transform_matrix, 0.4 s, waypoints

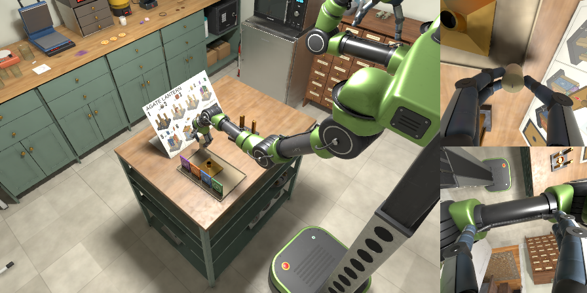R 275 -201 1552, 0 0 -100, 100 0 0, 126, tips 0 -75 146, 12 74 147, -12 74 147. L 741 232 940, 3 -1 -100, 97 24 3, 28, tips 0 23 145, 12 -22 147, -12 -22 146. Base. Camera -106 806 2025, 52 -42 -74, -66 -75 -3
right matrix: 0.000 1.000 -0.003 0.275 1.000 0.000 -0.001 -0.201 -0.001 -0.003 -1.000 1.552; gripper: 0.126; thumb: 0.000 -0.075 0.146; index: 0.012 0.074 0.147; middle: -0.012 0.074 0.147
left matrix: -0.243 0.969 0.032 0.741 0.970 0.244 -0.005 0.232 -0.013 0.029 -0.999 0.940; gripper: 0.028; thumb: 0.000 0.023 0.145; index: 0.012 -0.022 0.147; middle: -0.012 -0.022 0.146
base: 0.000 0.000 0.000

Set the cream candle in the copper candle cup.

right matrix: 0.000 1.000 -0.001 0.274 1.000 0.000 -0.001 -0.202 -0.001 -0.001 -1.000 1.552
left matrix: -0.205 0.931 0.301 0.706 0.971 0.233 -0.060 0.112 -0.126 0.280 -0.952 1.023; gripper: 0.014; thumb: 0.000 0.012 0.142; index: 0.012 -0.012 0.144; middle: -0.012 -0.014 0.144
